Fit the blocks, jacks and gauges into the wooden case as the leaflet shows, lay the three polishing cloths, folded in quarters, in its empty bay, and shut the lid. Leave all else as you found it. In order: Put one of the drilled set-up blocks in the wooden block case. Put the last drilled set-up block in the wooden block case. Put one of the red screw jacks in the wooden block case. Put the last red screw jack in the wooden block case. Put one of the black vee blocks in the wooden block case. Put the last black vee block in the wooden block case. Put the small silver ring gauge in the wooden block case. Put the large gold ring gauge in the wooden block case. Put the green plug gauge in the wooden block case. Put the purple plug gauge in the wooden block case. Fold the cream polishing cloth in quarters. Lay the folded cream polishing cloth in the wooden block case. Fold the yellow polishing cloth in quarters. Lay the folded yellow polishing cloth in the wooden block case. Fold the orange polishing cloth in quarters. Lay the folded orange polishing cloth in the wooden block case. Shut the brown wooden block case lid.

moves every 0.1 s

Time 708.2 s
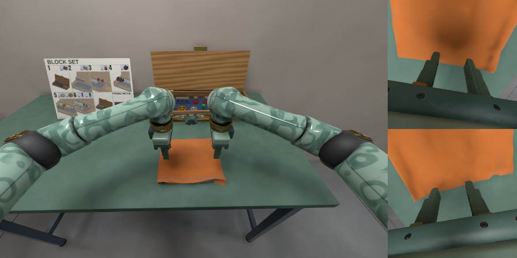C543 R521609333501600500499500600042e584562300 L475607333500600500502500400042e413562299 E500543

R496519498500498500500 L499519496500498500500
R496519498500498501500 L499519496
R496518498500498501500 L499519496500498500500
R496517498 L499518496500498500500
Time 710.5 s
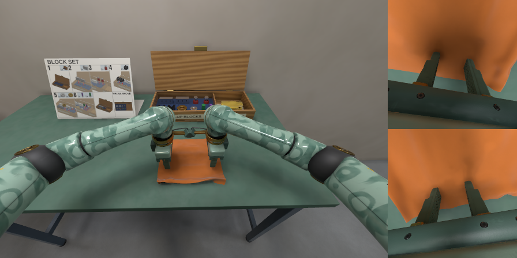C543 R519622333500600500494500600041e581572297 L475619331500600500505500400042e412570296 E500543

R500501500500500500495 L500501499500499500494
hold
hold
hold
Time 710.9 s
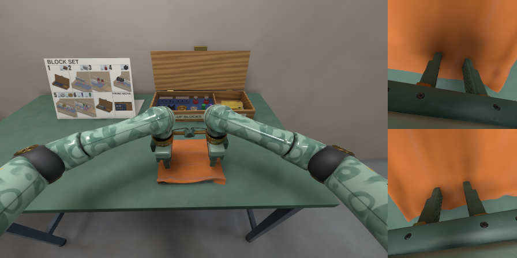C543 R519622333500600500494500600036e581572297 L475619331500600501506501400036e412570296 E500543

R501501500501500500496 L500501500499500500496
hold
hold
hold
R500501500500500500495 L499501500500500500495
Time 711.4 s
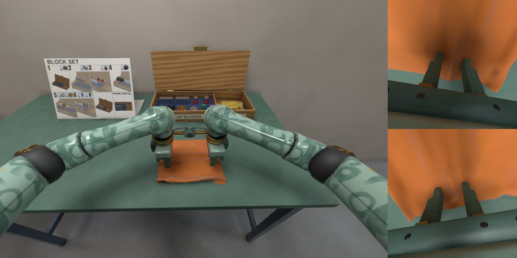C543 R519622333500600501494499600032e582572297 L475619331500600500506500400032e412570296 E500543

hold
hold
hold
R500501499500500500495 L500501499500500500496
hold
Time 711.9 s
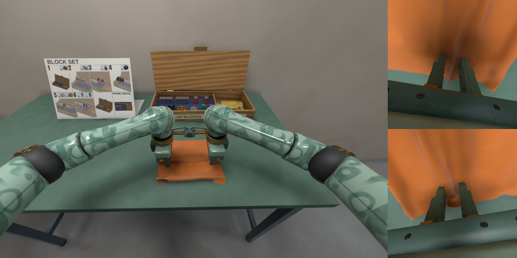C543 R519622333500600500495500600022e581572297 L475619331500600500506500400023e412570296 E500543

hold
hold
R500501500500500500496 L500501500500500500495
hold
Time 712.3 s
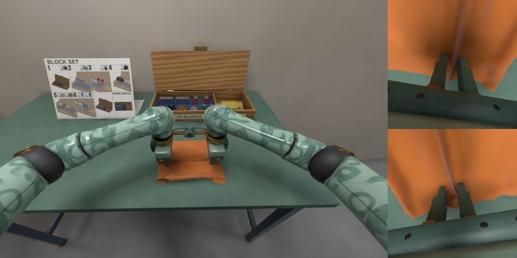C543 R519622333500600500495500600018e581572297 L475619331500600501506501400018e412570296 E500543

hold
hold
R500501500500500500494 L500501499499500501495
hold
L500501500500500500500
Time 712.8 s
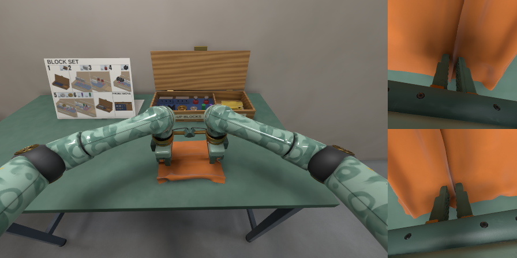C543 R519622333500600500495500600012e581572297 L475619331500600500506500400013e412570296 E500543

R500501499
R500501499500500500496 L500501499500500500495
hold
L500501499500500500503
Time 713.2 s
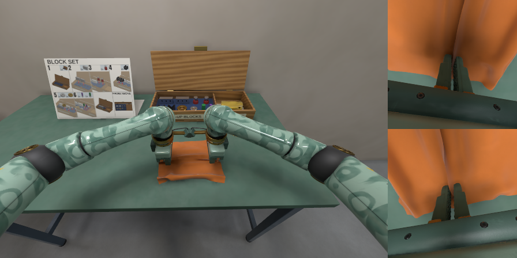C543 R519622333500600500495500600007e581572297 L475619331500600500506500400007e412570296 E500543

hold
R500501500500500500495 L499501500500500500495
hold
hold
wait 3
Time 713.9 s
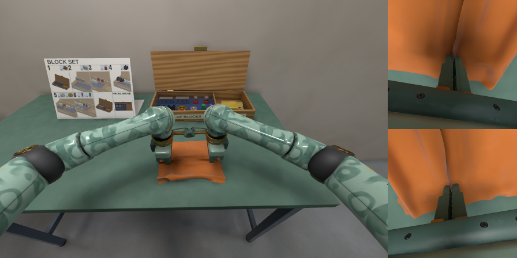C543 R519622333500600500495500600002e581572297 L475619331500600501506501400002e412570296 E500543

R501496499 L500497499
R501491499 L500492499
R500488500 L500488499
R500488500 L500487499
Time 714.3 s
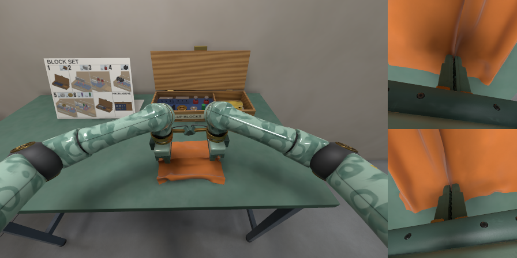C543 R519619333500600500495500600002e582570298 L475616331500600501506501400002e411568296 E500543

R500488500 L500488499499501500500
R500488500500499501500 L500488500e502495503
R500485501 L500486501
R500483501500500500500 L501483502
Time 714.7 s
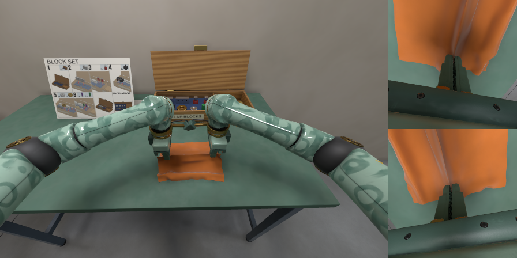C543 R519613333499600500494500600002e583567299 L475611331500600500505500400002e411565297 E500543

R500482501 L500482503
R500483502 L500483503
R500483502 L500483503
R500483502500501500500 L500482503
